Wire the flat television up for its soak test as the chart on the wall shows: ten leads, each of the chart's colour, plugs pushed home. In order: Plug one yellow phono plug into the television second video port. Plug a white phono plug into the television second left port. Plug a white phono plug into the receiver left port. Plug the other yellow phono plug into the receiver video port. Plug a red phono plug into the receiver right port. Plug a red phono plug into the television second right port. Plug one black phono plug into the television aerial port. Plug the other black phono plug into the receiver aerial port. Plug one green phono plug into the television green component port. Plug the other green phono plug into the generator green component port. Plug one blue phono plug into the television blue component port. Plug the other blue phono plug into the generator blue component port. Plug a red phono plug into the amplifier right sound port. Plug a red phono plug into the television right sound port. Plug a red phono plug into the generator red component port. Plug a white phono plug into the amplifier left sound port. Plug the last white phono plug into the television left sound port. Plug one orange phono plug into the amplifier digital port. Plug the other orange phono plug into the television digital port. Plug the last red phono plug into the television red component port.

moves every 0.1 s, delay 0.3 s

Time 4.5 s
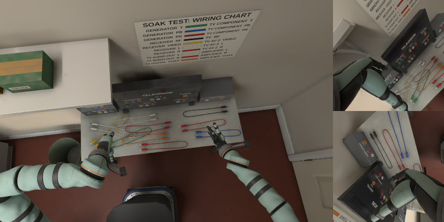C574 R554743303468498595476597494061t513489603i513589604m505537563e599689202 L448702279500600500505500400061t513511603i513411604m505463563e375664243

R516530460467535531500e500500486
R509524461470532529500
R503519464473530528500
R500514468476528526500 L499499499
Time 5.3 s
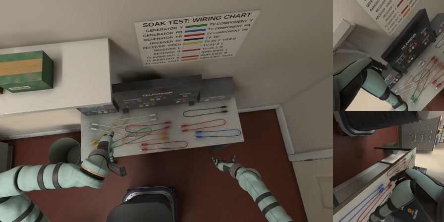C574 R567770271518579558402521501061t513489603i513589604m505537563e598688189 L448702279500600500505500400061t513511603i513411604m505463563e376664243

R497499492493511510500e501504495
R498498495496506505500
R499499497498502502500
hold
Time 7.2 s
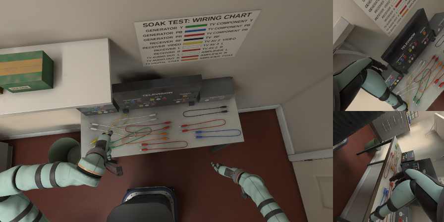C574 R566771264510591539403500525058t513491604i513587604m505537563e598689185 L445704281498600501499501400058t513509604i513413604m505463563e371668243

Rt500511491i500490495 L457525506504516505500t500489491i501510495
Rt501511496i501490499 L457526503504516505500t501489496i501510499
Rt501509499i501489500 L457527500503515505500t501490499i501511500
Rt501511499i500495500 L457528497502514504500t501489499i500505500
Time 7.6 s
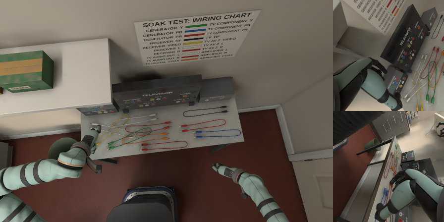C574 R566771264510591539403500525033t513507595i513569593m505537563e598689185 L429713287492599507476505403033t513493595i513431593m505463563e356682237

Rt501508500i501495500 L458529495502513504500t501492500i501505500
Rt499499500i500498499 L459530493503512504500t499501500i500502499m500500499
Rt500503498i502490496m500500498 L459530490503512504500t500497498i502510496m500500498
Rt500498500i500498500m500500499 L460530487502513504500t500502500i500502500m500501500
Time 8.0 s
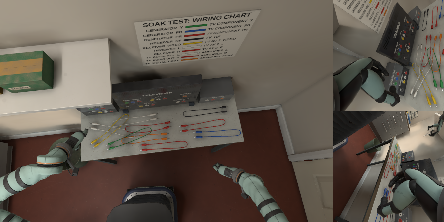C574 R566770264510591539403500525016t514519591i514558592m505537563e598689185 L409726288488598514454507412016t514481591i514442592m505463563e342692220

Rt501502500m500500501 L463530484502513504500t501498500m500500501
Rt501502500i500499501m500500501 L465531480503514504500t501498500i500501501m500500501
Rt501510496i502492496m500500498 L467532476503515504500t501490496i502508496m500500498
Rt500501500i499500500m499500500 L470531472502515505500t500499500i500501500m499500500
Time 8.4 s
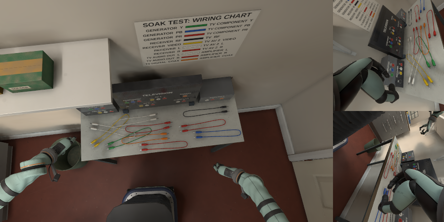C574 R565770264510591539403500525008t514523590i515551590m505537561e598689185 L391740284486597521437507423009t514477590i515449590m505463561e337690201

Rt500499501i499504501m500500501 L473530468503515505500t500501501i499496501m500500501
L476529465503516505500m500500501
L481527464503516505500
L485524465503515505500
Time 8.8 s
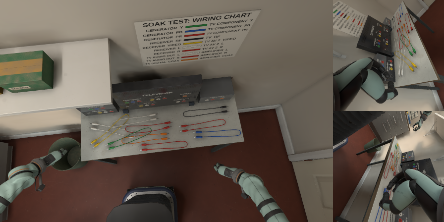C574 R565770264510591539403500525002t515528588i516548589m505537561e598689185 L376754274485595528421505438002t515472588i516452589m505464561e339684188

L489519470502512504500
L493513477501509503500e501507486
L497506487
hold
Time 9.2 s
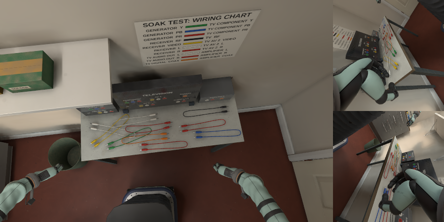C574 R565770264510591539403500525008t515524591i515554591m505537563e598689185 L367767259486592536409502458008t515476591i515446591m505464562e340683178

hold
hold
L500499499
hold
